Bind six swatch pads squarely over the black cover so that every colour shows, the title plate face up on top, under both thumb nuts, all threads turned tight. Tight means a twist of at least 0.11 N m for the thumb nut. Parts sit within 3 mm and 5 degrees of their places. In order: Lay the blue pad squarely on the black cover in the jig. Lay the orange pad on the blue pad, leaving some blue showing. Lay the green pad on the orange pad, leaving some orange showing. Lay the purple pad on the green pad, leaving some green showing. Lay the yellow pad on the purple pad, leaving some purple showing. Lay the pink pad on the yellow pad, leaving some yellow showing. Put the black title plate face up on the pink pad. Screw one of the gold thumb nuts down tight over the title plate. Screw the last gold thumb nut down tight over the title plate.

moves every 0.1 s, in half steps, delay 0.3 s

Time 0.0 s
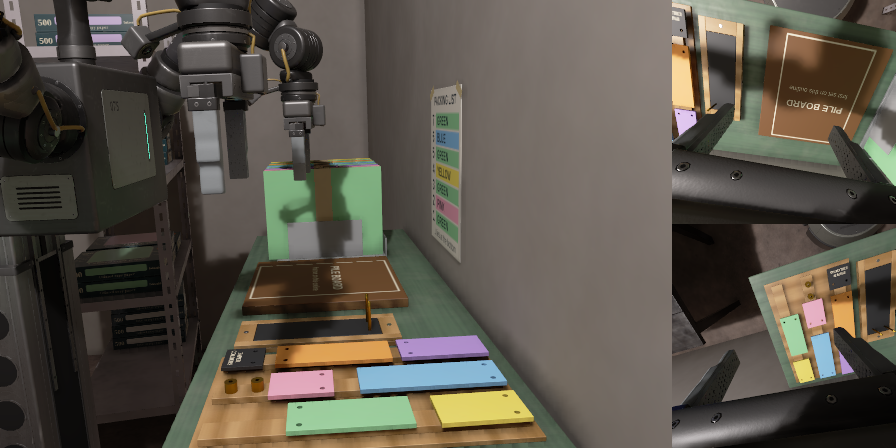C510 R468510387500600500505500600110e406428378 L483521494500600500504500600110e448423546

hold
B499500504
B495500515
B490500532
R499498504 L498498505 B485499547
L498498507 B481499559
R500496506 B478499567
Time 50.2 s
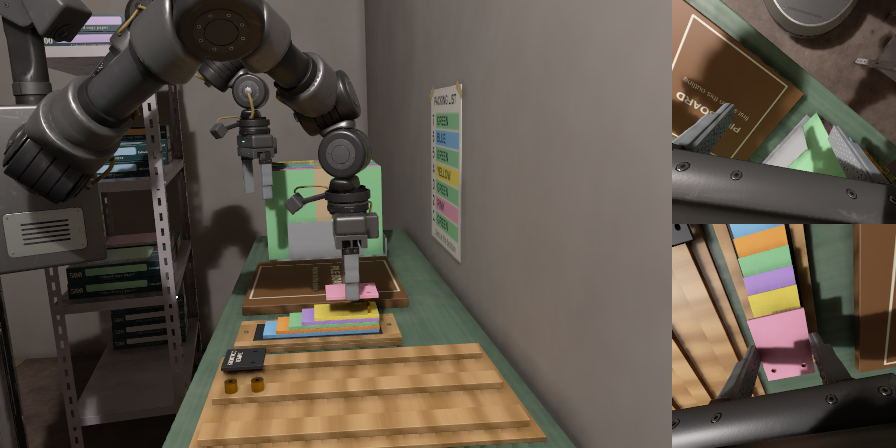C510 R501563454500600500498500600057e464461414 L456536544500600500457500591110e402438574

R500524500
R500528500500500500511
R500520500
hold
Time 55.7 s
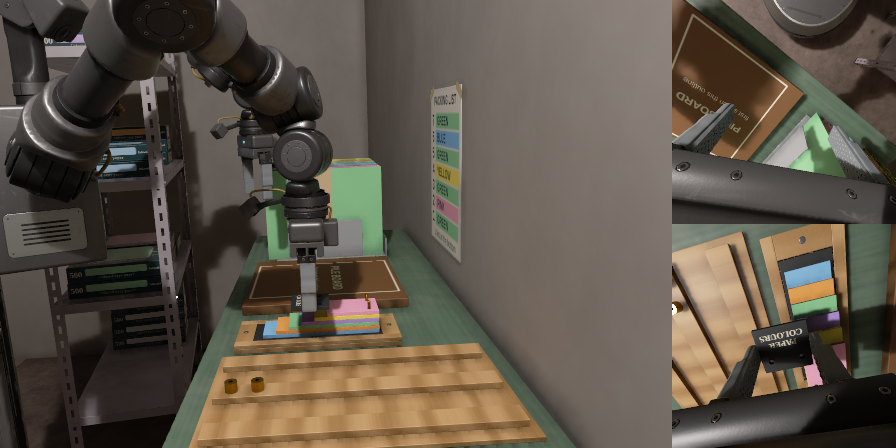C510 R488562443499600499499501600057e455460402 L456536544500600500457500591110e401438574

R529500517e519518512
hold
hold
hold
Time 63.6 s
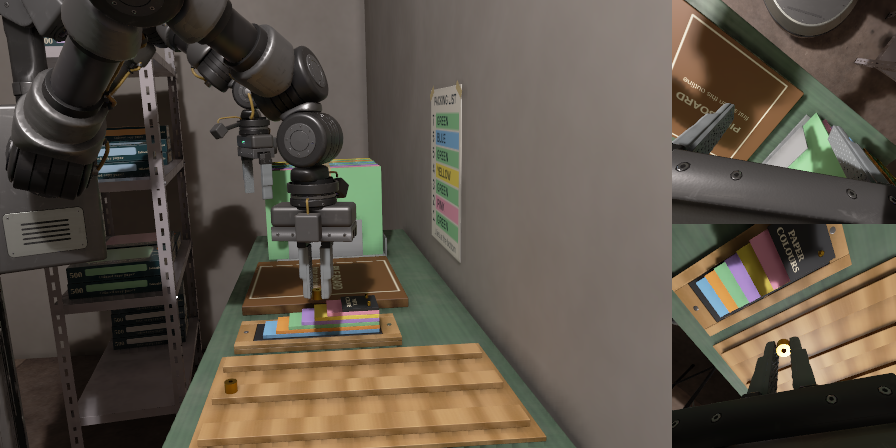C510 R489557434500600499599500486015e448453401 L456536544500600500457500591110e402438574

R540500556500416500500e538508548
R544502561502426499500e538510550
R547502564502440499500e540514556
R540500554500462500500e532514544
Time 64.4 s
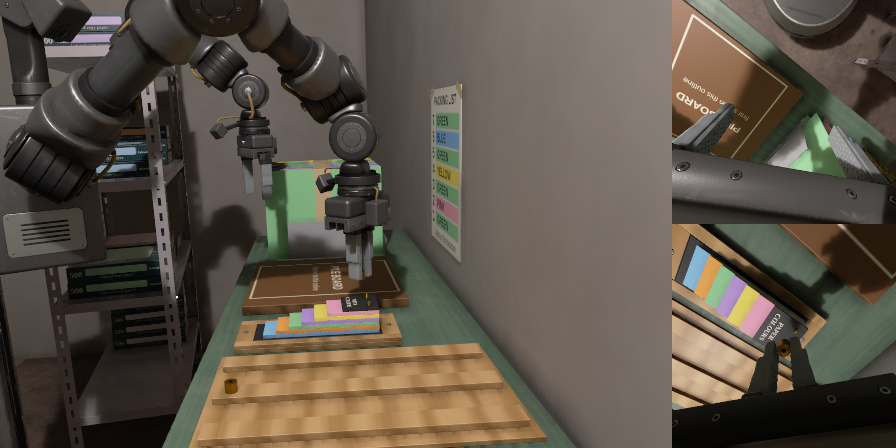C510 R506557456499600500563501577015e463454423 L456536544500600500457500591110e401438574

R500500500
hold
R500508500
R500522500
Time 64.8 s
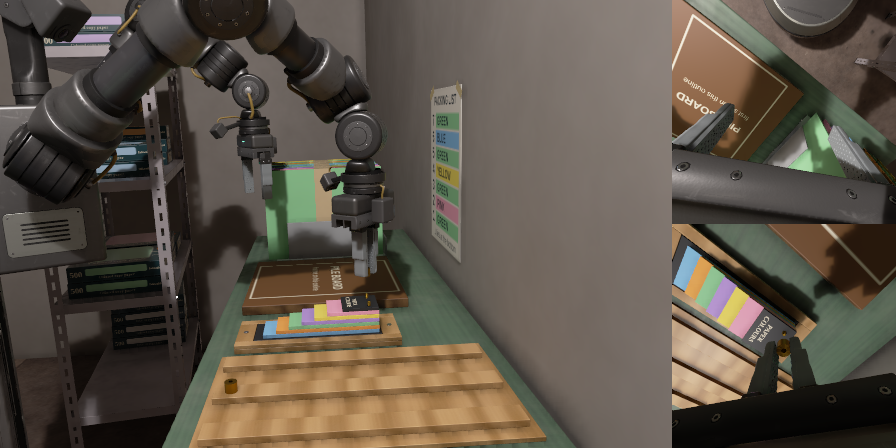C510 R507557458500600500562500578015e465454425 L456536544500600500457500591110e401438574

R499532498
R499534498
R500528500
R501520502
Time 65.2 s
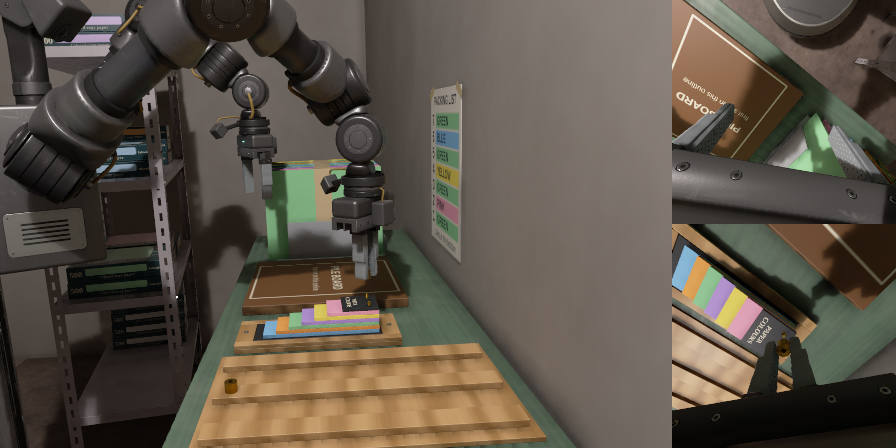C510 R508559458500600500563500578015e465455425 L456536544500600500457500591110e402438574

R500512500
R500506500
hold
R500500500500498500500
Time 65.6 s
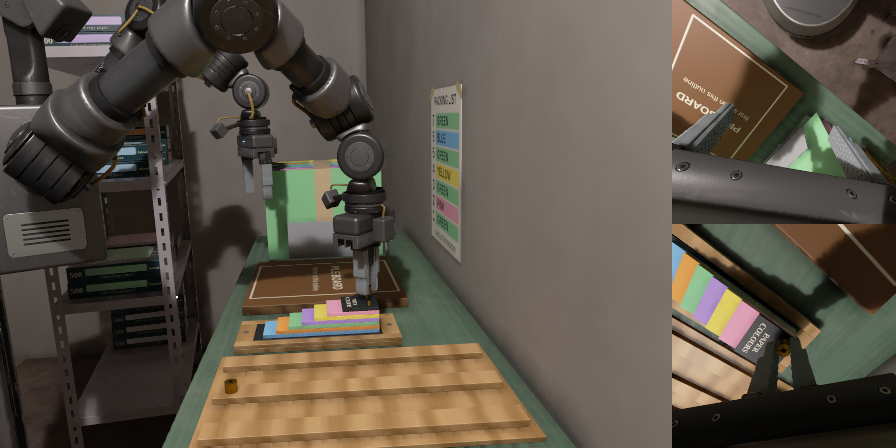C510 R508565458500600500563501578015e468458425 L456536544500600500457500591110e401438574

hold
hold
R500500500500518500500
R500502500500538500500
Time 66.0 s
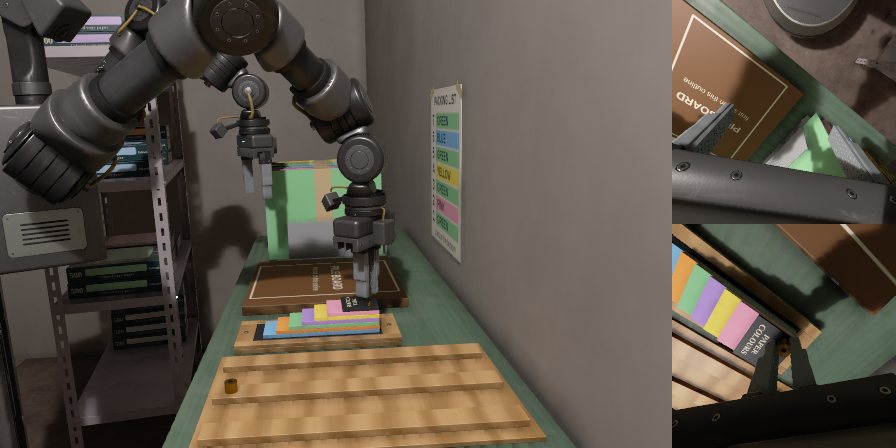C510 R508566458500600500562500578015e468459425 L456536544500600500457500591110e402438574

R500502500500572500500
R498502501500600500500
R498502501500616500500
R498502501500618500500e504522482
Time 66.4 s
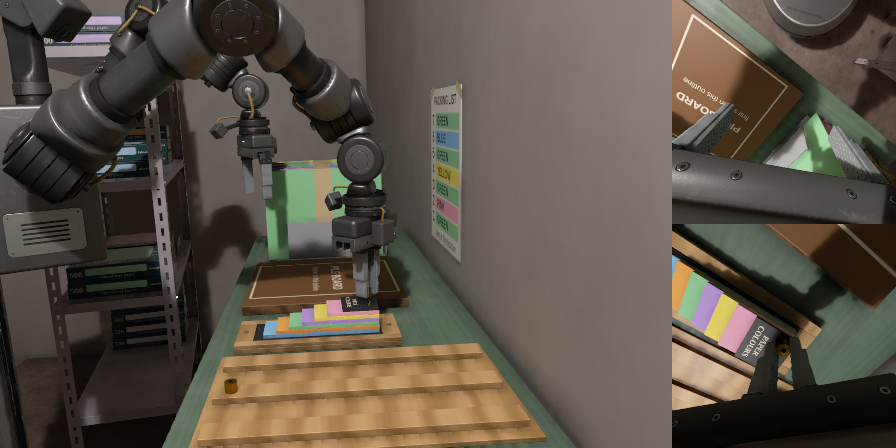C510 R508566458500600500571500570015e468459425 L456536544500600500457500591110e402438574

R498500501500620500500
R498500501500620500500
R500500500500622500500
R500500500500622500500e506520485
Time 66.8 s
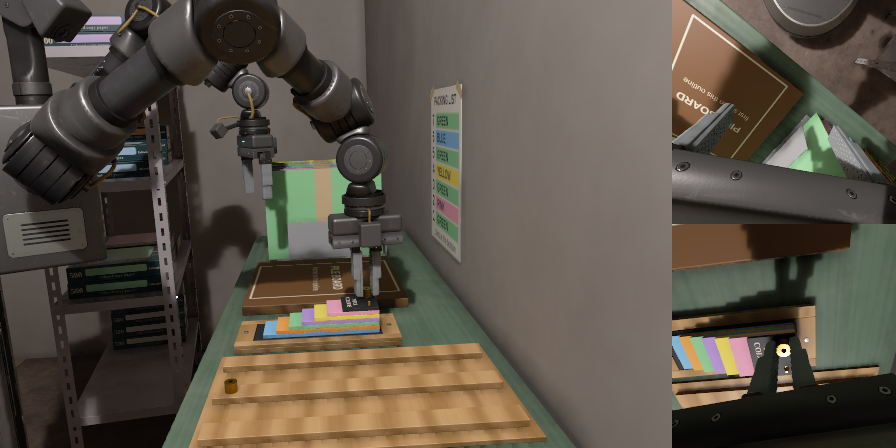C510 R508566458500600500600500504015e469462422 L456536544500600500457500591110e401438574

R500500500500620500500
R499500503500618500500
R499500503500620500500
R499500503500620500500e503518490
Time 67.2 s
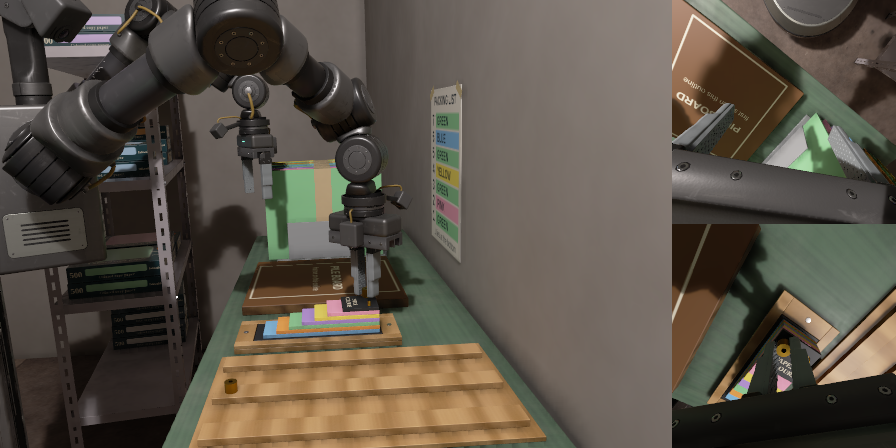C510 R507566458500600500569500428015e469466419 L456536544500600500457500591110e401438574

R500500500500622500500
R500500500500620500500
R500500500500620500500
R501500502500620500500e504518492
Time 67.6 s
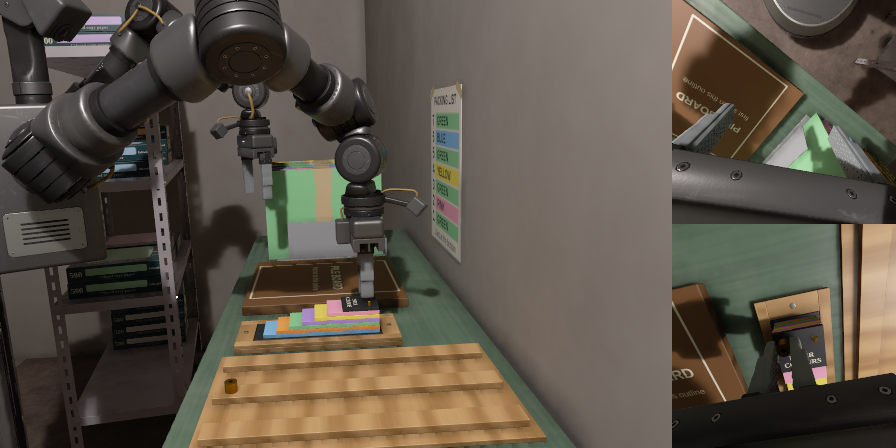C510 R507566458500600500494500400015e470469417 L456536544500600500457500591110e402438574

R501500502500620500500e503510497
R501500502500622500500
R500500500500622500500
R500500500500620500500e500502500
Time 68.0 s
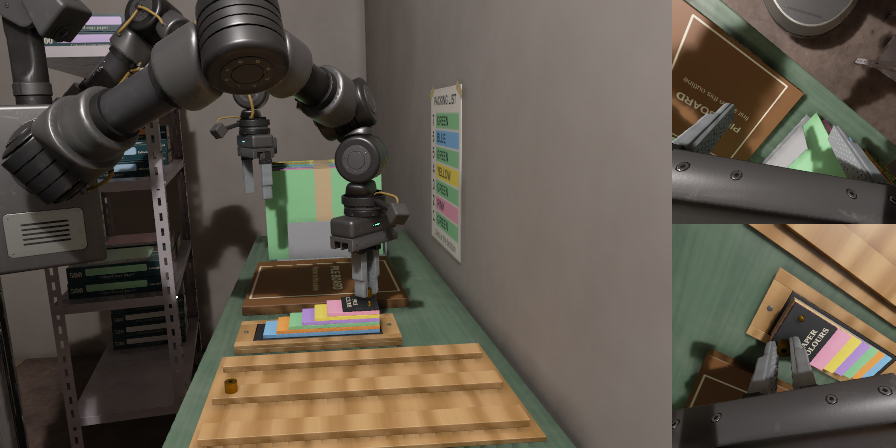C510 R508566458500600500422500438015e470472415 L456536544500600500457500591110e401438574

R500500500500620500500e499492504
R500500500500620500500
R500500500500620500500
R500500500500618500500e498498501
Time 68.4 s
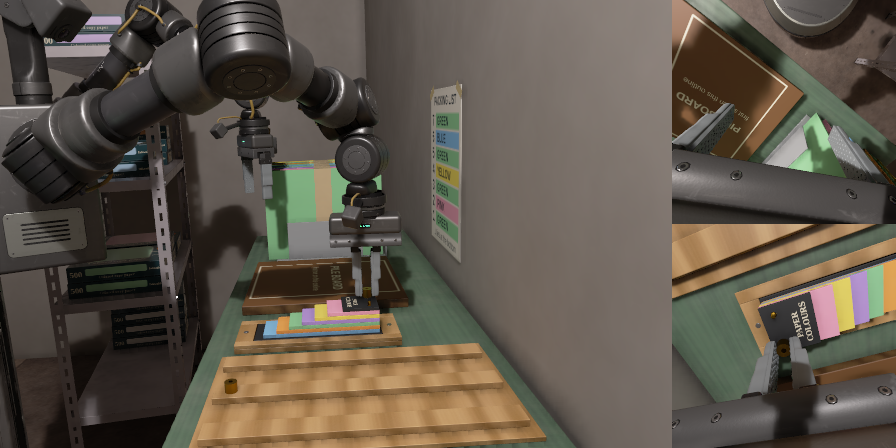C510 R508566458500600500401500517015e471473415 L456536544500600500457500591110e402438574

R500500500500612500500
R500500500500598500510
R499500498500560500507
R500500500500524500500
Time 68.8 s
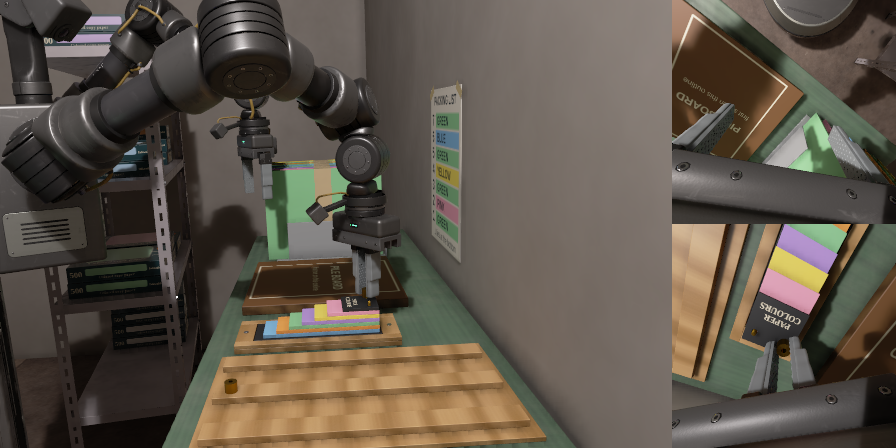C510 R508566458500600500446500584015e471472415 L456536544500600500457500591110e402438574

hold
R500500500500498500500
R500500500500484500500
R500498500500462500500
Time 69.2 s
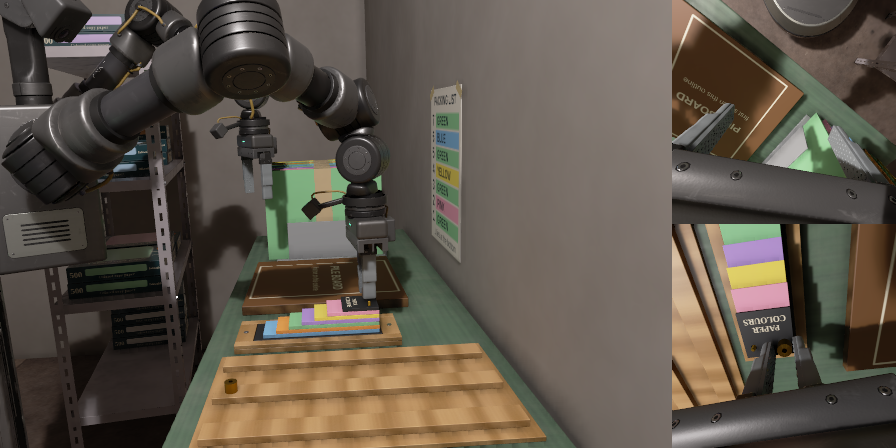C510 R508566458500600500489500599022e471473415 L456536544500600500457500591110e401438574

R499498503500428500500
R498498501500400500500
R498500501500384500500
R498500501500380500500
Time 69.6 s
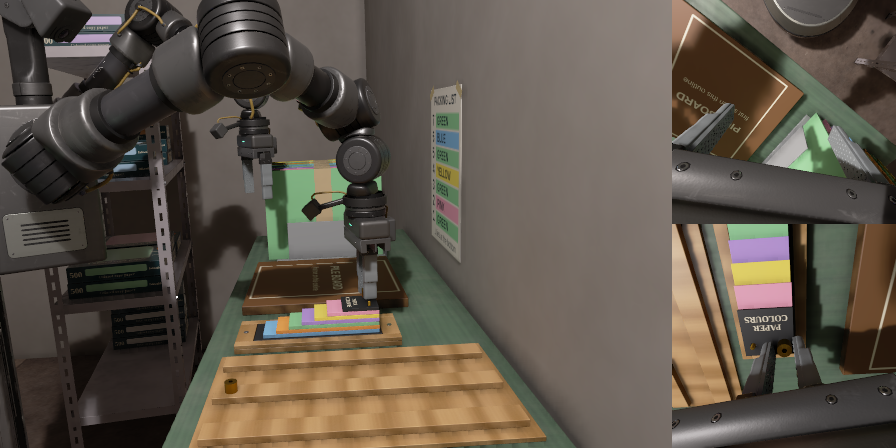C510 R508566458500600500477500597022e471472415 L456536544500600500457500591110e401438574

R498500501500380500500
R498500501500380500500e498488507
R500498500500380500500
R500500500500380500500
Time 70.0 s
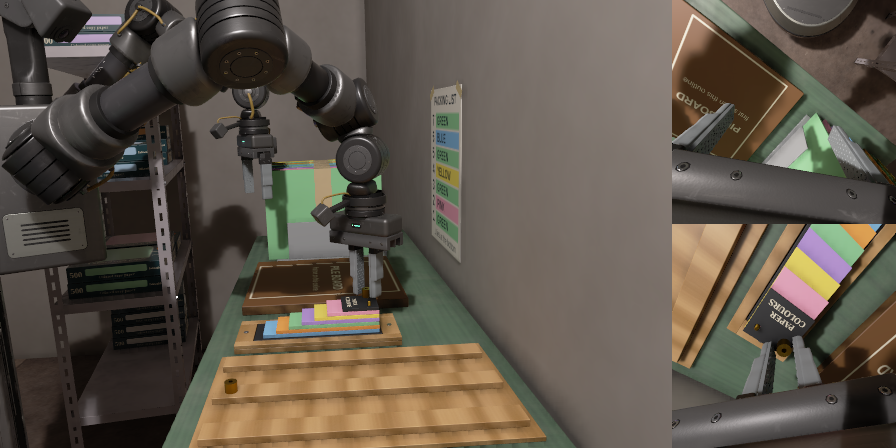C510 R508566458500600500417500556022e470469417 L456536544500600500457500591110e401438574

R500500500500380500500
R498500501500380500500
R498498501500380500500
R497498499500380500500e496486508
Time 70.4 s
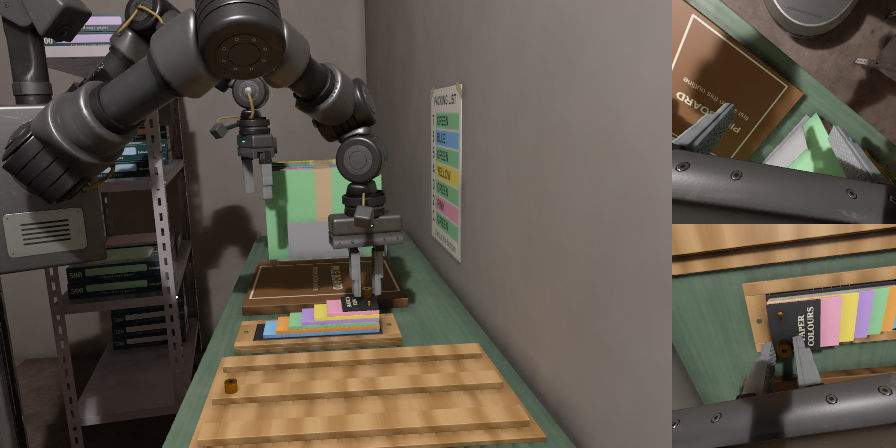C510 R508566458500600500403500476022e470466419 L456536544500600500457500591110e402438574

R499500498500380500500
R500500500500378500500
R500500500500380500500e498492505
R500498500500380500500e497500499
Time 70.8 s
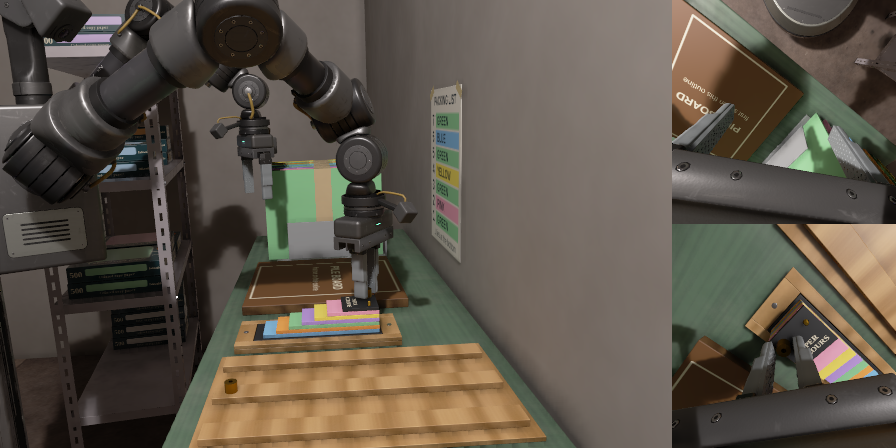C510 R507566458500600500452499412022e469462422 L456536544500600500457500591110e402438574

R499500498500380500500
R501500497500378500500e499502496
R500500500500378500500
R500500500500380500500e501504496
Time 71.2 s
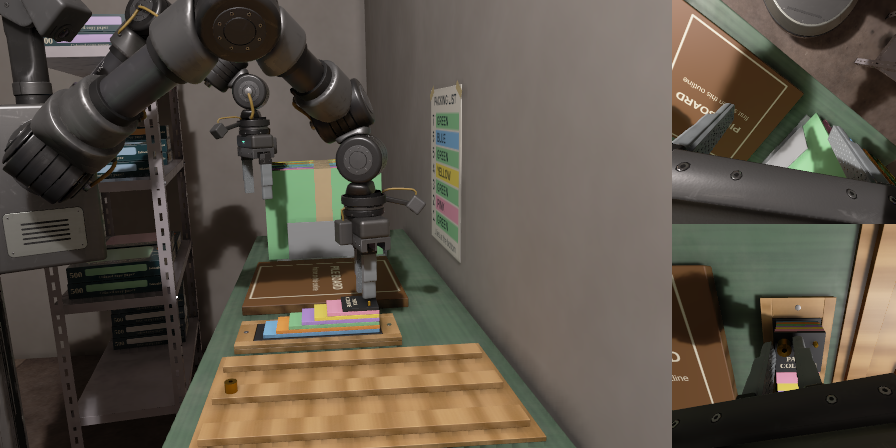C510 R507566458500600500533500406022e468461423 L456536544500600500457500591110e402438574

R500498500500380500500e502502499
R501500502501380502500
R500500500500380500500e502502499
R500500500500380500500
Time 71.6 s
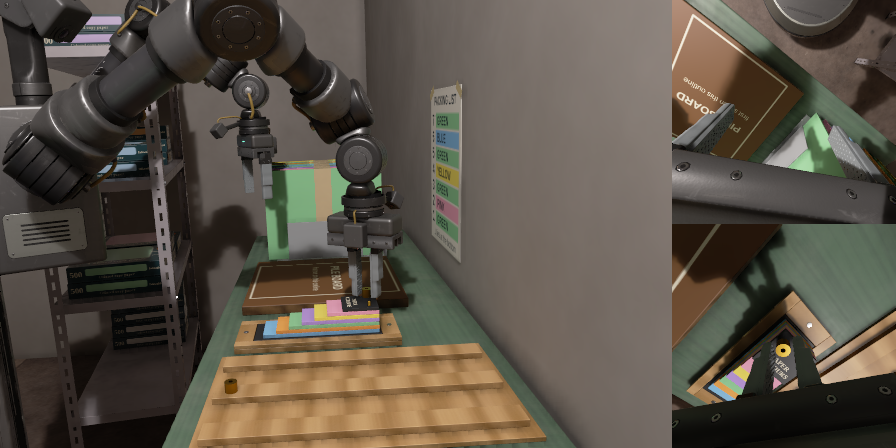C510 R508566458500600499592500462022e468461423 L456536544500600500457500591110e401438574

R500500500500388500500
R500498500500404500500e498490513
R498498501500442500500
R501498502500476500500
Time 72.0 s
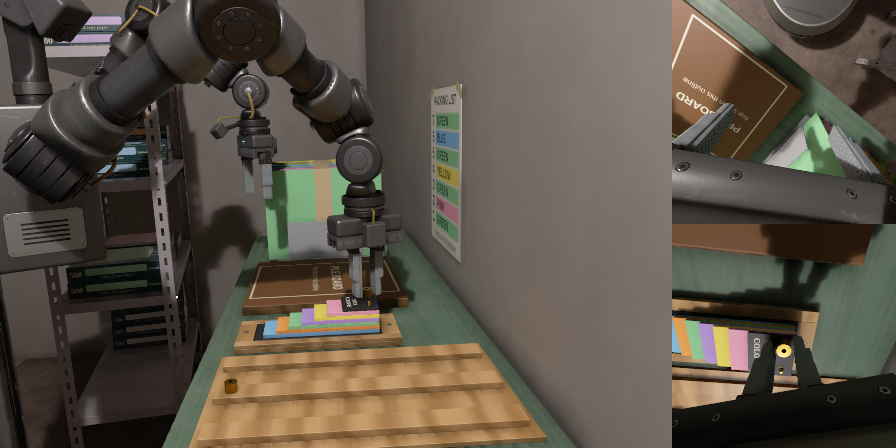C510 R508566458500600500590500543022e468461423 L456536544500600500457500591110e402438574

R500500500
R500500500500500500478
hold
hold
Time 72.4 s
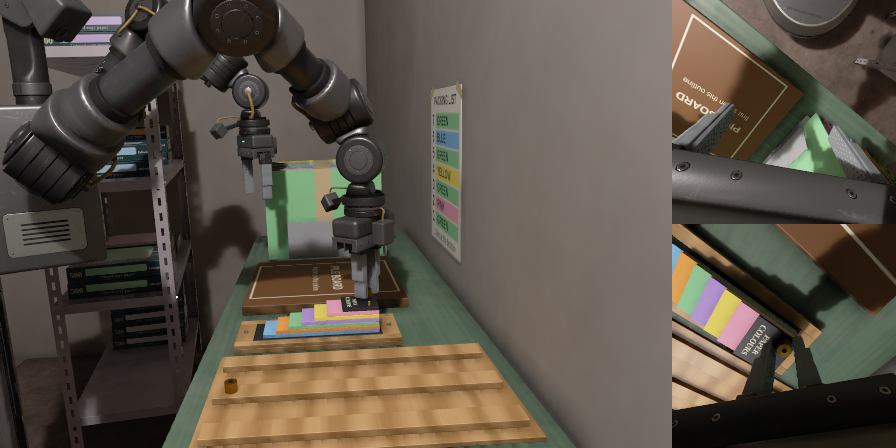C510 R508566458500600500562500578022e468459425 L456536544500600500457500591110e401438574

hold
hold
hold
hold
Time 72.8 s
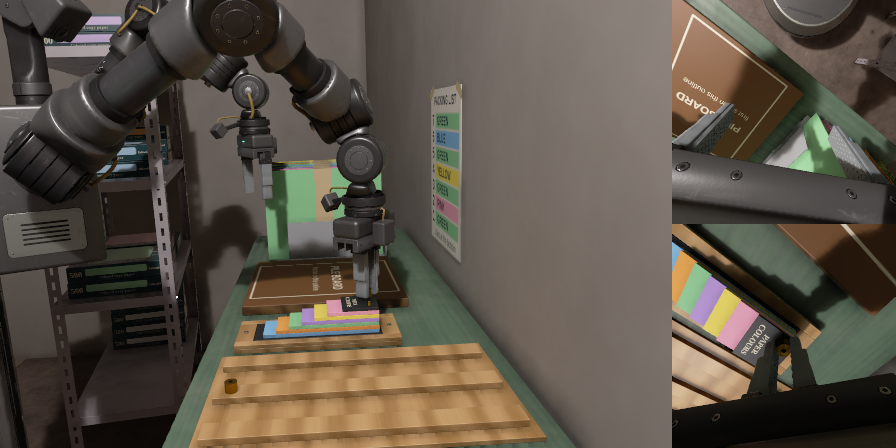C510 R508566458500600500562500578015e468459425 L456536544500600500457500591110e401438574

hold
R500500500500516500500
R500500500500538500500
R500502500500572500500
R500502500500600500500
R498500501500616500500
R498500501500620500500e504522482
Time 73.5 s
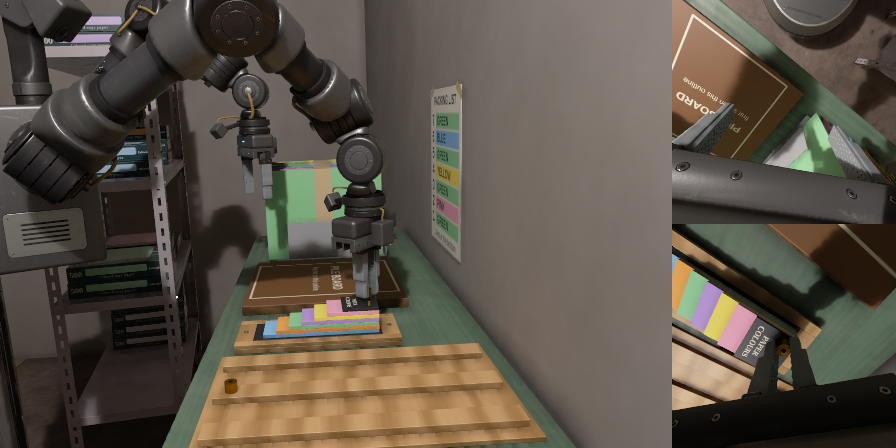C510 R508566458500600500571500571015e468460424 L456536544500600500457500591110e401438574

R498500501500620500500
R500500500500620500500
R500500500500622500500
R498500501500622500500
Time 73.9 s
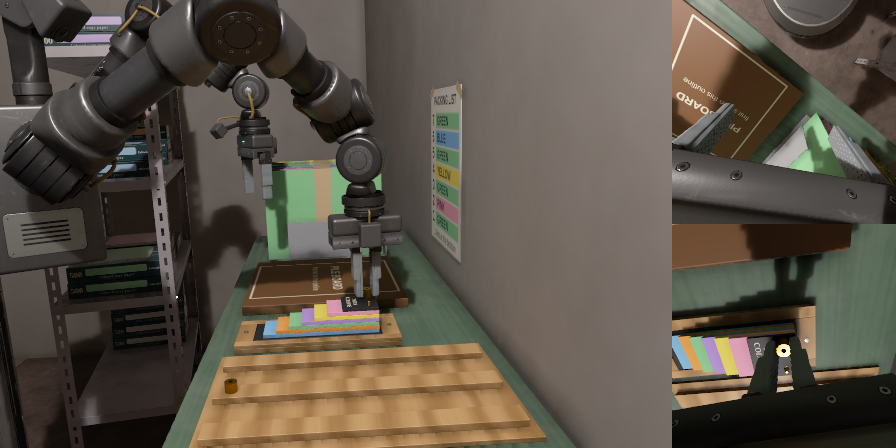C510 R508566458500600500600500504015e469462422 L456536544500600500457500591110e401438574

R498500501500620500500e503520484
R498500501499620498500
R500500500499620498500
R501500502499620498500
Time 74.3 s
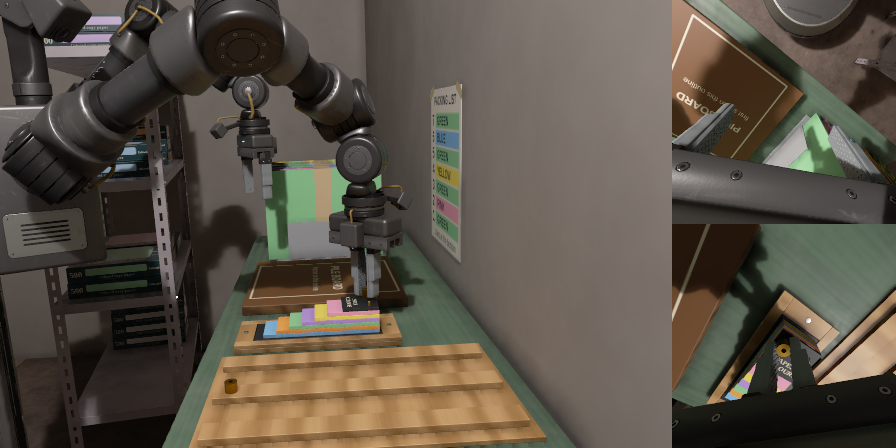C510 R507566458500600500570500428015e469466419 L456536544500600500457500591110e401438574

R501500502500620500500
R501500502500620500500e505518490
R500500500500620500500
R500500500500622500500
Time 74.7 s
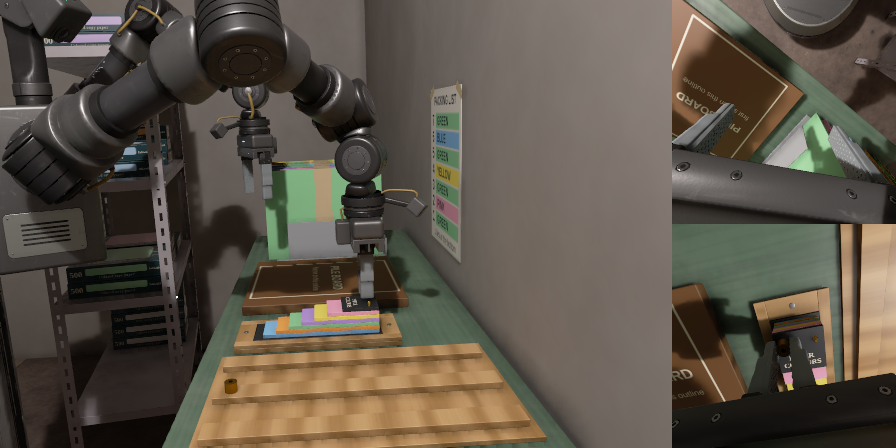C510 R507566458500600500494500400015e470469417 L456536544500600500457500591110e401438574

R500500500500620500500e500502500
R500500500500620500500
R500500500499620498500
R500500500499622498500e500500500
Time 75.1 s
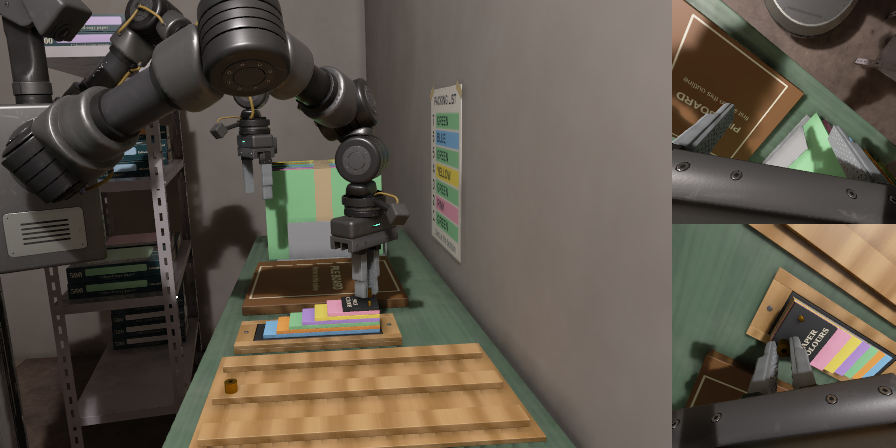C510 R508566458500600500421500438015e471472415 L456536544500600500457500591110e402438574

R500500500500620500500
R500500500500620500500
R500500500500620500500e499502498
R500500500500620500500e499492503
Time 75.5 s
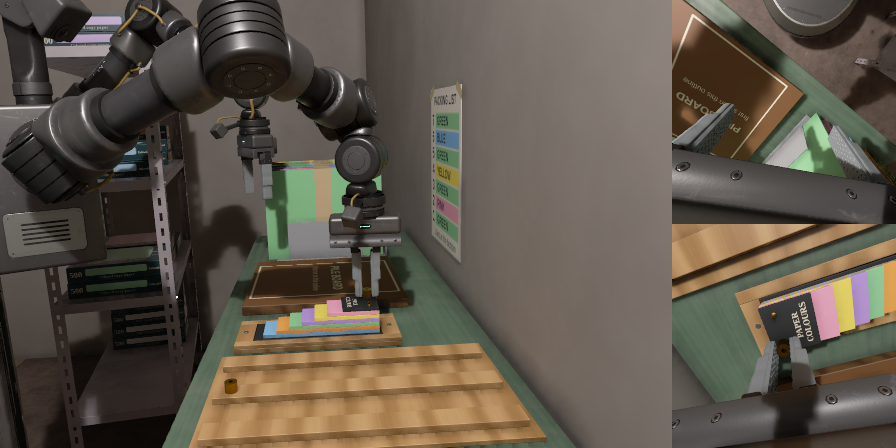C510 R508566458500600500401500517015e471472415 L456536544500600500457500591110e401438574

R500500500500610500500
R500500500500598500510
R500500500500560500507
hold
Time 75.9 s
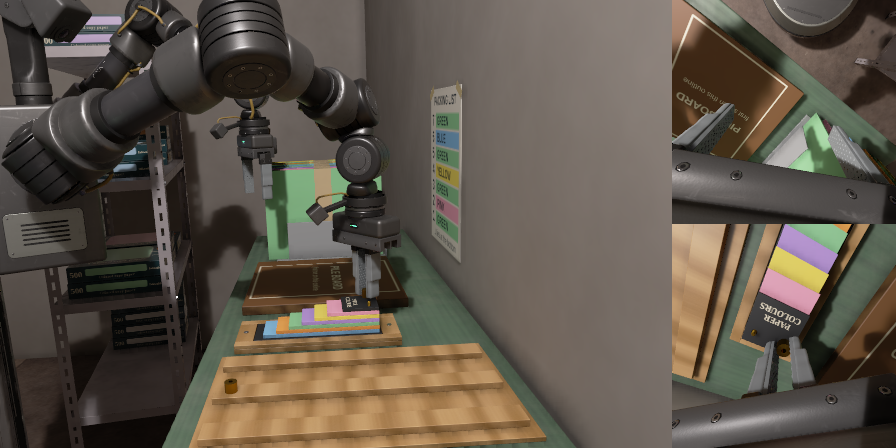C510 R508566458500600500446500584015e471472416 L456536544500600500457500591110e401438574

R500500500500504500500
R498500501500498500500
R498500501500484500500
R500498500500462500500
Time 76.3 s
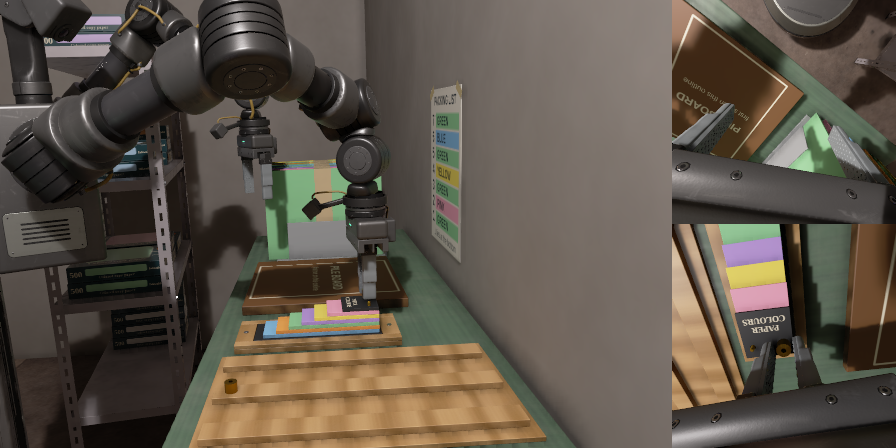C510 R508566458499600500489500599022e471473415 L456536544500600500457500591110e402438574

R500498500500428500500
R501498502500400500500
R499500503500384500500
R499500503500380500500
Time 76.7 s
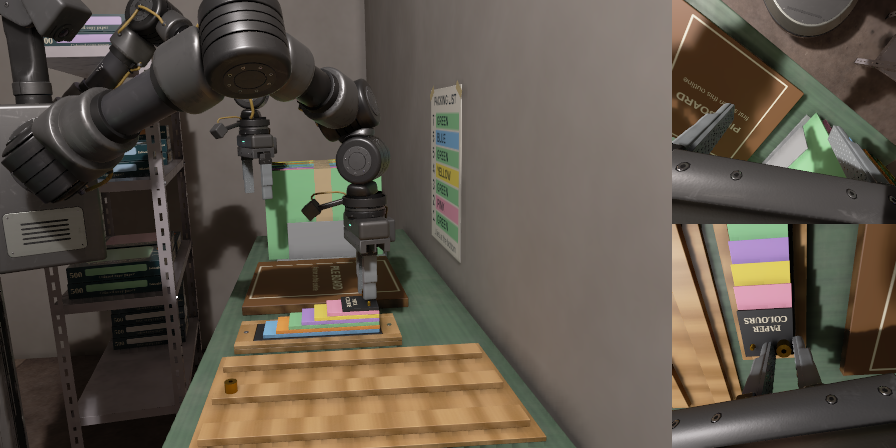C510 R508566458499600500477500597022e471472416 L456536544500600500457500591110e402438574

R498500501500378500500e497492503
R497498499500378500500
R497500499500380500500
R500500500500380500500
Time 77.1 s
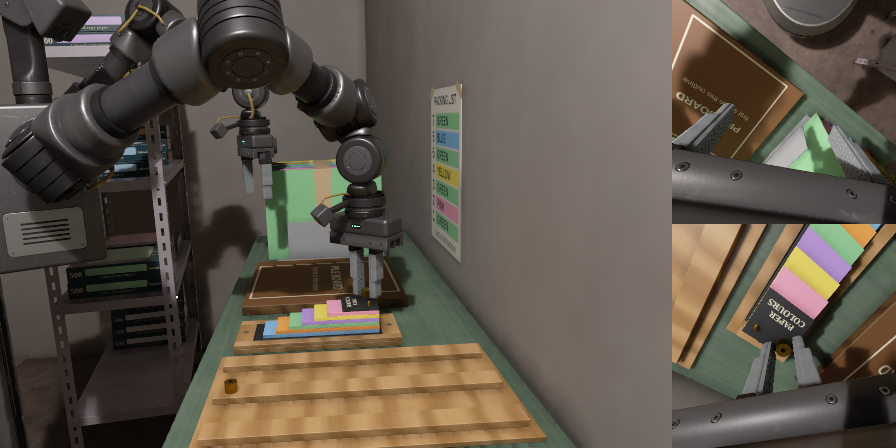C510 R508566459500600500417500556022e470469418 L456536544500600500457500591110e402438574

R500500500500380500500
R500498500500380500500
R498498501500380500500
R498498501500380500500
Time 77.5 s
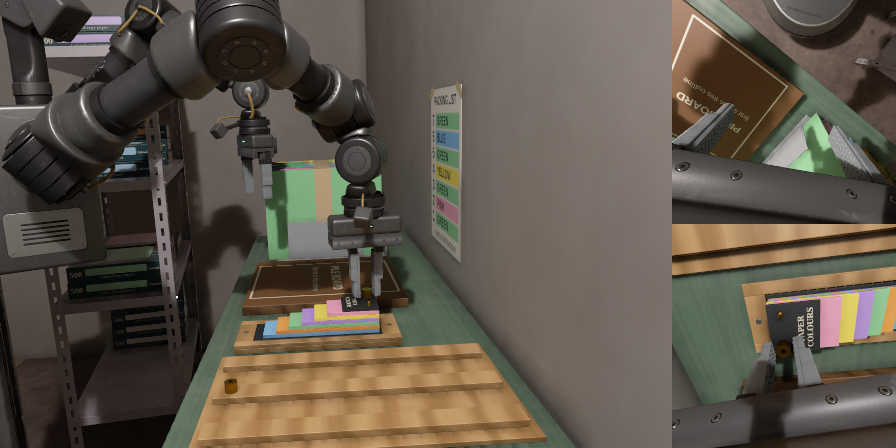C510 R507566458500600500403500476022e470467419 L456536544500600500457500591110e401438574

R498500501500380500500
R500500500500380500500
R499500498500380500500e499496503
R499500498500380500500e501504496
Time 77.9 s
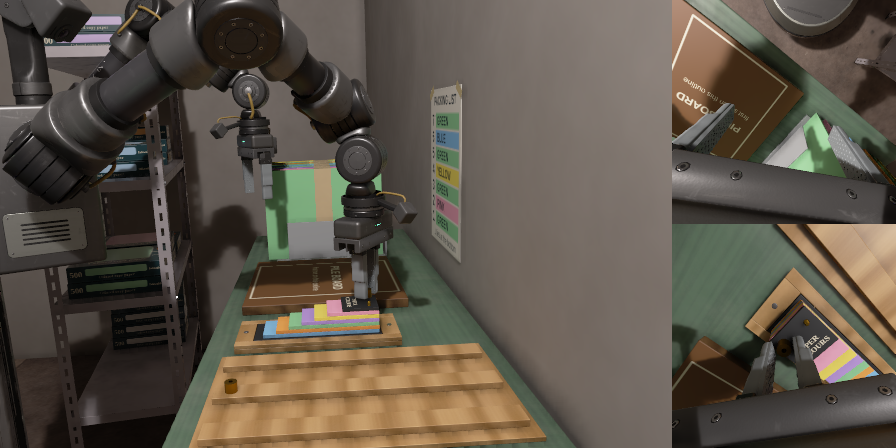C510 R507566458500600500453500412022e469463422 L456536544500600500457500591110e401438574

R499500498500378500500
R502500499500380500500e500502500
R501498502500380500500
R500500500500380500500e502506495
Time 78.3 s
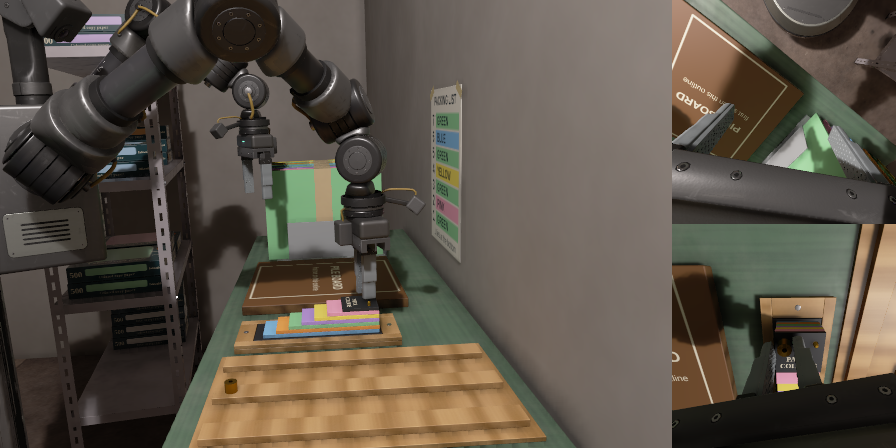C510 R507566458500600500534500406022e468461423 L456536544500600500457500591110e402438574

R499498498500380500500e501502497
R500500500500380500500
R502500499500380500500e501502502
R501500502500382500500e502502499
